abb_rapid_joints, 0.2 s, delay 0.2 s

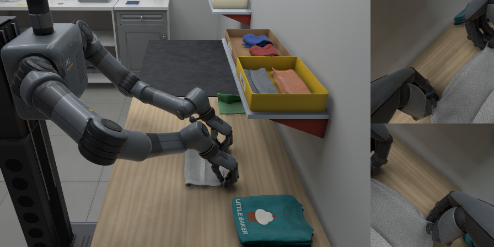R joints 60 56 -88 99 32 -50 82, 623 -159 16, -3 0 -100, 100 0 -3, 0, tips 18 44 120, 25 61 125, 6 61 124, -13 56 121. L joints 33 18 -43 85 14 -67 40, 631 29 17, -2 0 -100, -98 22 2, 0, tips 17 -47 120, 24 -56 124, 6 -57 125, -13 -51 121. Torso joints 681. Base. Camera 476 -1061 782, 1 86 -51, 100 -1 0
T_ROB_R: MoveAbsJ [59.5,56.3,-87.6,98.8,32.4,-49.8,82.1], vmax, fine, tool0;
T_ROB_R: g_MoveTo 0.4;
T_ROB_R: Set_thumb [18.0,43.6,120.3];
T_ROB_R: Set_index [24.7,60.6,124.5];
T_ROB_R: Set_middle [5.6,60.5,124.3];
T_ROB_R: Set_ring [-13.3,55.7,121.1];
T_ROB_L: MoveAbsJ [33.1,17.6,-43.5,84.5,13.7,-66.7,39.7], vmax, fine, tool0;
T_ROB_L: g_MoveTo 0.0;
T_ROB_L: Set_thumb [17.3,-47.4,120.0];
T_ROB_L: Set_index [24.3,-56.4,124.4];
T_ROB_L: Set_middle [5.6,-57.3,124.6];
T_ROB_L: Set_ring [-12.9,-51.0,121.3];
Set_torso [681.1];
Set_base [0.0,0.0,0.0];

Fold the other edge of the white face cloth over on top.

T_ROB_R: MoveAbsJ [59.4,56.1,-87.9,98.4,33.0,-49.8,81.7], vmax, fine, tool0;
T_ROB_R: g_MoveTo 0.0;
T_ROB_R: Set_thumb [22.0,70.5,105.4];
T_ROB_R: Set_index [22.7,38.6,115.4];
T_ROB_R: Set_middle [5.6,48.6,119.3];
T_ROB_R: Set_ring [-13.3,53.8,121.1];
T_ROB_L: MoveAbsJ [33.3,17.5,-43.5,83.9,14.1,-66.7,39.6], vmax, fine, tool0;
T_ROB_L: Set_thumb [21.4,-72.4,104.8];
T_ROB_L: Set_index [22.4,-36.2,114.8];
T_ROB_L: Set_middle [5.6,-44.4,118.5];
T_ROB_L: Set_ring [-13.1,-50.9,121.3];
